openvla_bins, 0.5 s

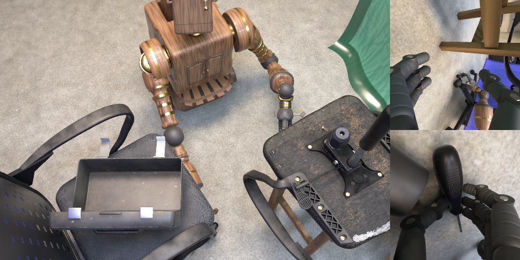R 57 521 1996, 21 73 65, 62 41 -66, 19, tips 0 -19 145, 23 21 147, 0 17 147, -23 18 147. L 439 38 1961, -1 100 7, -25 6 -97, 79, tips 0 49 145, 23 -48 146, 0 -48 147, -23 -48 147. Camera 2043, -5 -45 -89

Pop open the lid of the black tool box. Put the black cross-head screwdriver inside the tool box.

129 128 129 128 128 128 5 128 135 125 128 121 126 128 124 126 128 124 126 128 127 128 128 128 128 162 128 128 128 128 128 128 128 128 128 128 128 128
